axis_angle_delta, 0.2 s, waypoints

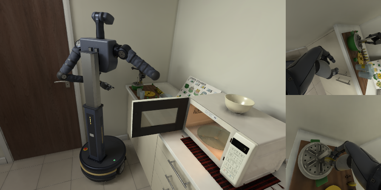R 462 -239 118, 2 0 -100, 97 25 2, 2, tips 15 39 124, 24 56 125, 6 56 125, -10 43 56, -22 42 51. L 240 8 61, -1 -98 -18, -84 -9 53, 10, tips 15 -30 124, 15 -64 125, 6 -44 74, -10 -40 66, -22 -39 59. Base. Camera -1109 -837 701, 86 30 -41, 36 -93 6

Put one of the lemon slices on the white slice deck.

right position: 0.0 0.0 0.0; gripper: 0.4; thumb: 0.0 -0.2 0.0; index: 0.0 0.2 0.0; middle: 0.0 0.2 0.0; ring: 0.0 0.0 0.0; little: 0.0 0.0 0.0
left thumb: 0.0 0.1 0.1; index: 0.0 0.0 -0.1; middle: 0.0 0.0 0.0; ring: 0.0 0.0 -0.1; little: 0.0 0.1 0.0
base: 0.0 0.0 0.0
